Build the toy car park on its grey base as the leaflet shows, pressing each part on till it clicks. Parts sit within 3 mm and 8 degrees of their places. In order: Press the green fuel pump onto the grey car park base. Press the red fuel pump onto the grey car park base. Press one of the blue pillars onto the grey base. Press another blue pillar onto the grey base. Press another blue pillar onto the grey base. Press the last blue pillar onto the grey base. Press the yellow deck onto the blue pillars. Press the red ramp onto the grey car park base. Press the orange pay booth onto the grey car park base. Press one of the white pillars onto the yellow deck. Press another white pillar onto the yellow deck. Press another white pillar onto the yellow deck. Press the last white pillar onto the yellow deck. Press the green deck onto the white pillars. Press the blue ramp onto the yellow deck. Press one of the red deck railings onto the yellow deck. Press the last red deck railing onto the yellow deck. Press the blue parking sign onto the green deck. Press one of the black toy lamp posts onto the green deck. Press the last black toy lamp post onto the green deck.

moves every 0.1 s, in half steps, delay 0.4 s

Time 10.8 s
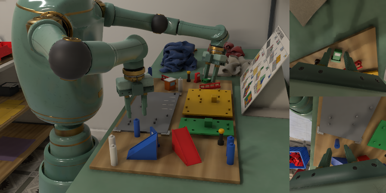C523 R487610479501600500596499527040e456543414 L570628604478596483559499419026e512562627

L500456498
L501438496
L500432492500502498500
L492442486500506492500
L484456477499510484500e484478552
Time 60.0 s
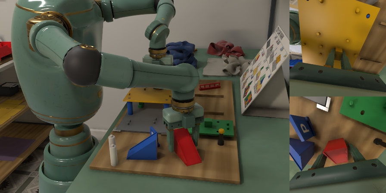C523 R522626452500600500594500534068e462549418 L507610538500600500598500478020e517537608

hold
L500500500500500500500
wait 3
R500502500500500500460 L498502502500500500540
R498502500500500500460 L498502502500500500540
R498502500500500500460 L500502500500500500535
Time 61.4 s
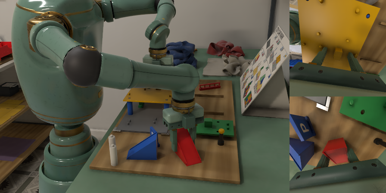C523 R522626452500600500594500534047e462549418 L507610538500600500598500478066e517537608

R485432538500510502500 L518476564500468500500
R475440558500518502500 L525488584500454500500
R465458579500528500500 L531498595500442500500
R458476592500534500500 L532506600502438500500
R455492599500538500500 L530514599502438500500
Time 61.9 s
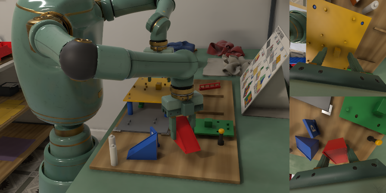C523 R521615454501600500595499532047e461544417 L509602542500600499599500485066e516531613

R454504603500540500500 L531520597500438500500
R455518601502538502500 L528524589500446500500
R458530596502534500500 L523528575502458500500
R465544577502526500500 L515532552502474500500
R476554554502516500500 L507532528502486500500
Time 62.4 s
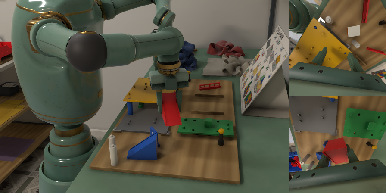C523 R514605472501600499599499511047e466541420 L516601564500600499596500529066e509528637

R486554530502508500500 L504522513
R494548511 L501510504
R495530503500502500500
hold
hold
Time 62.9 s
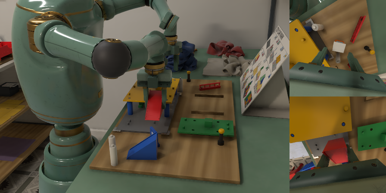C523 R503613496500600499598500480047e477549430 L522609583500600499577500564066e502532650

hold
hold
L498502500
R500502498
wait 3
R500504508 L500520500
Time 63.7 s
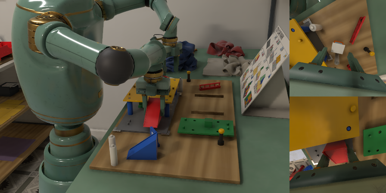C523 R502619498500600499598500478047e478553431 L522610584500600500577500564066e502533651

R501506514 L500542500
R502508511500500498500 L500556500
R501510504 L500558500
R498514500 L498550500
R498518500 L498538502
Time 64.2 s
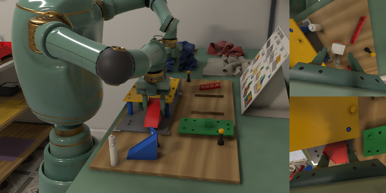C523 R502620498500600499598500478047e478553432 L522611584500600500577500564066e502534650

R498528500 L500520502
R498534500 L500508500
R500526500
L500502500
R500514500
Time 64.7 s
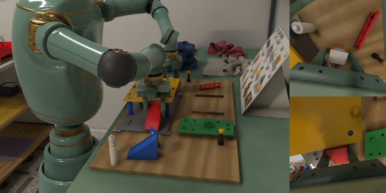C523 R502623500501600499598499478047e479555433 L522624584500600500577500564066e504541649

R498504500
R498502500
hold
hold
hold
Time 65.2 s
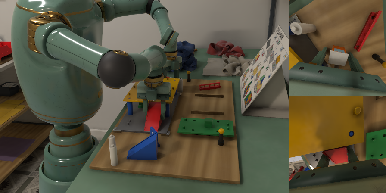C523 R502624500500600499598500478047e479556433 L522625584500600500577500564066e504542649

R500502500500498500513 L500502500500500500460
L500502500500500500460
L498502500500500500460
L498502500500500500490
R498498500 L500498500500500500490
R498478500 L500480500500500500490
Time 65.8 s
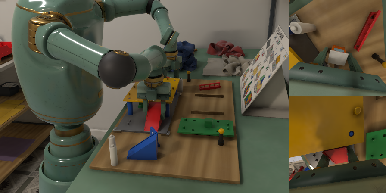C523 R502624500500600499598500478056e479556433 L522625584500600500577500564046e504542649

R498454498500502500500 L500456500
R496430491500504500500 L498432500
R492418478500510502500 L495418495500502500500
R484422454499520504500 L491420484500510500500
R478438433497532506500 L485430473500518500500
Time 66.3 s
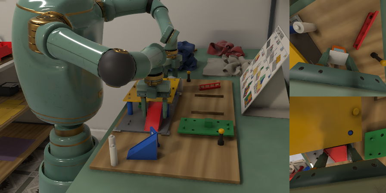C523 R502621499500600500598500479060e479555433 L522622584500600500577500564045e504541649

R472456409497546507500 L476442453502530500500
R466470396494556511500 L469454437502542500500
R464482387492564511500 L463470424500556500500
R464490386490568510500 L458484419500564502500
R463494383488568510500 L456494419500568502500
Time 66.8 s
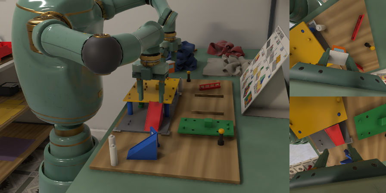C523 R500603491499600499594501465060e472544425 L521604581501600499581500559045e502530649

R462498385488566510500 L460500421500570500500
R466502396488556510500 L461502424498572500500
R472508411488544508500 L461504426498570500500
R479516437491530504500 L463504426500570500500
R487522461495516503500 L463504426500570500500
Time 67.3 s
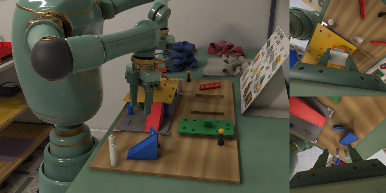C523 R490597458488599496554503416060e447542411 L510596559500600500600500505045e510525632

R493518480498506502500 L463502426498570500500
R499508494498502500500 L465502428498570500500
L463504428500570500500
L461504424500570500500
R498502500 L460504421498570500500
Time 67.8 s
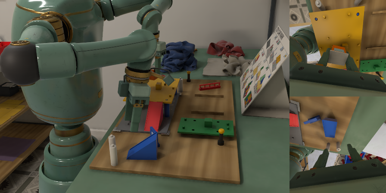C523 R484600442482598495527500404060e433543407 L501596541500600501585500448045e516529611

L458506419498570500500
L458516419498566500500
L458528419498562500500
L464540430498552500500
L472550444498538500500e473562448
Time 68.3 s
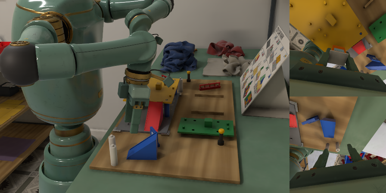C523 R484600441482598494527499404060e432543407 L489597519500600501530500405045e515535589

L481564462498524500500
L490572478498514500500
L496566491498506500500
L498550500
L500528502
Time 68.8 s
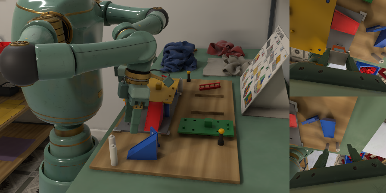C523 R484600441482598494527499404060e432543407 L480606500500600500483500402045e508548568

L502512502
hold
hold
L496506501
L493512503
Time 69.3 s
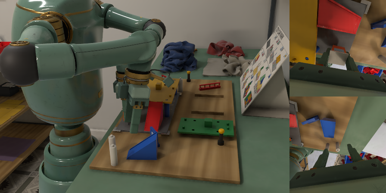C523 R484600441482598494527499404060e432543407 L479618498500600499478500402045e505559566

L495518503
L497520504
L498526502
L500528500
L500522500
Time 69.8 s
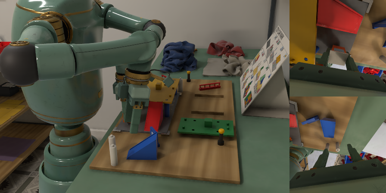C523 R484600441482598494527499404060e432543407 L479620498500600500478500402045e505560566

hold
L500512502
L500504502
L500502502
hold
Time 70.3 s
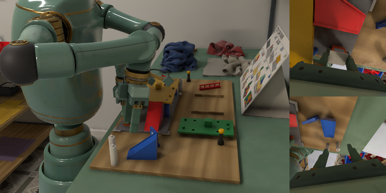C523 R484600441482598494527499404060e432543407 L478623499500600500478500402045e505562566

hold
hold
R500502502500500500477 L500502502500500500513
hold
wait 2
R498502502 L498498500
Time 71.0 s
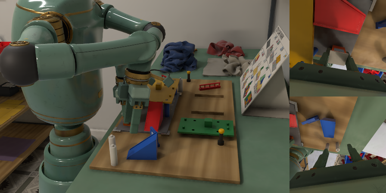C523 R484600441482598494527499404060e432543407 L478623499500600499478500402045e505562566

R494508513 L498478500
R485514526 L500456500
R465518536 L506432509500498500500
R446522541 L512416521500496500500
R438522535 L525420541500492500500
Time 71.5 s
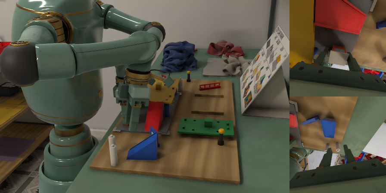C523 R484601441482598494527499404037e432543407 L478623499500600500479500402058e505562567

R444524528 L537436562500488500500
R460526519 L548456580502484500500
R477526512 L555474590502482500500e531480593
R489516504 L557486596502480502500
R498506502 L559494598502476502500
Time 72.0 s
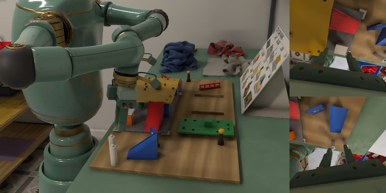C523 R474605449482598494527499404037e429544407 L481605503501600499481499402058e510548571

L561496601502474500500
L561496601502474500500
L561496601502474500500
L561498601502474500500
L561498601502474500500
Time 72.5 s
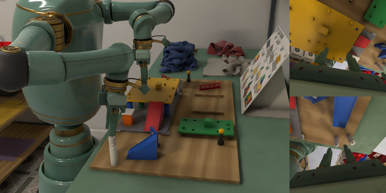C523 R468610452482598494527499404037e425545407 L494598524500600499496499400058e517542597

L560498603502474500500e471506602
L559498600500474500500
L561498601500474500500
L561498601502476500500
L559500598502478500500
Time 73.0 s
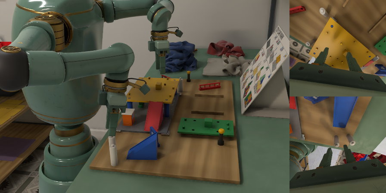C523 R468610452482598494527499404037e426545407 L512596553500600499522499402058e514541626

L555504590502482500500
L545510577502484498500
L531518555502490498500
L518522532500494500500
R498502500 L508516514500498500500
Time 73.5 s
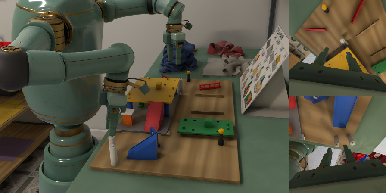C523 R468610452482598494527499404037e426545407 L528595579500600499543499410058e504542649

hold
hold
hold
R498518502
R497538504500500502500 L500502500
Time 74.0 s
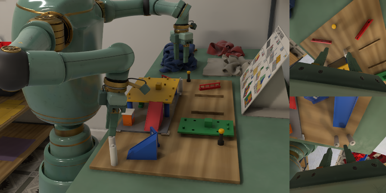C523 R468610452482598494527499404037e426545407 L535598592500600499551499414058e499545656

R497550504
R498554502
R498546500
R500534500
R500518500
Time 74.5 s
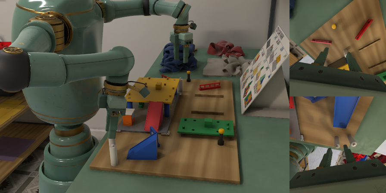C523 R468613452481598494527499404037e427546407 L535598592500600499551499414058e499545655

hold
hold
hold
R500502500500500500463
hold
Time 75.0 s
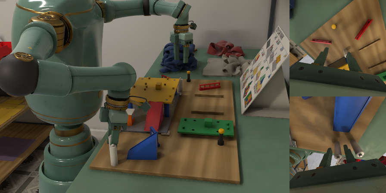C523 R468623452481598494527499404037e429549407 L535598592500600499550499414058e499545655

hold
hold
R500498500
R500480502
R505460505
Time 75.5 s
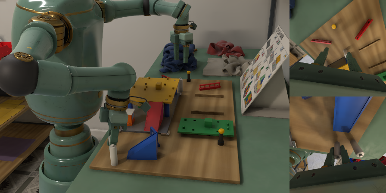C523 R468623452481598494527499404019e429549407 L535598592500600499550499414058e499545655

R521448520
R540446536e560488507
R559452556e593486515
R570458570
R570468582
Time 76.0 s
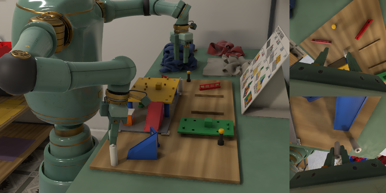C523 R469617453481598494527499404019e429548407 L535598592500600499550499414058e499545655

R569476588
R564480593500498498500
R559480597
R550480601502498498500
R543480606
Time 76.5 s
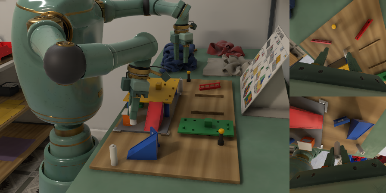C523 R486606471480598494527499404019e453545413 L535598592500600499550499414058e499545655

R535482608
R526482611
R514480612
R503480613500498498500
R495482613
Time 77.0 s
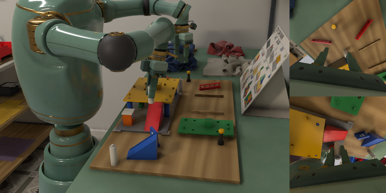C523 R499600495481598493528499404019e480545432 L535598592500600499550499414058e499545655

R487484614
R477490612
R470498606
R467514589
R473528568
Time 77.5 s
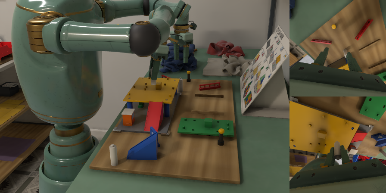C523 R502595525481598493529498404019e496543458 L535598592500600499550499414058e499545655

R483538537
R493538515
R497526504502498500500
hold
hold
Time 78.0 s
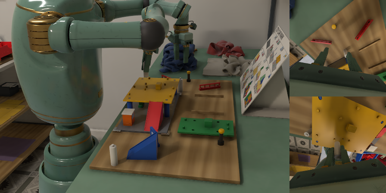C523 R495596550481598493529498404019e500545482 L535598592500600499551499414058e499545655

hold
R500506500
R502512500
R500516500502500500500
R500520500
R500524500500500500500
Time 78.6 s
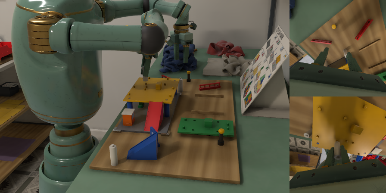C523 R494601552481598493530499405019e500549484 L535598592500600499550499414058e499545655

R500526500
R498520500
R500520500
R500512500
R498504500
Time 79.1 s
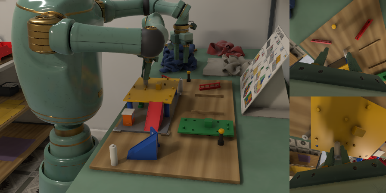C523 R494605552481598494530500405019e500552484 L535598592500600499551499414058e499545655

R498502500
hold
hold
R500502500500500500521 L498502500500500500477
hold
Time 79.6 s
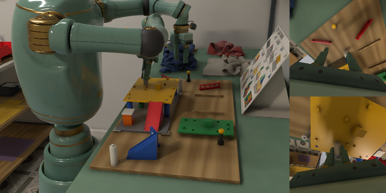C523 R494605552481598494530500405019e500552484 L535598592500600499550499414058e499545655

hold
hold
R498488500e500500500
R498468500
R500448492 L498504487
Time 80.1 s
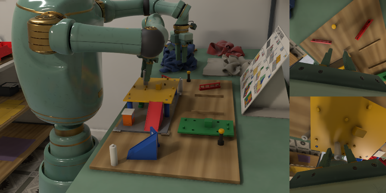C523 R494605552481598494530500405040e500552484 L535598592500600499551499414035e499545655

R504434480 L494510466
R509434461 L490520443
R511450439 L488528424
R513470417 L489534429
R514488401 L490536453
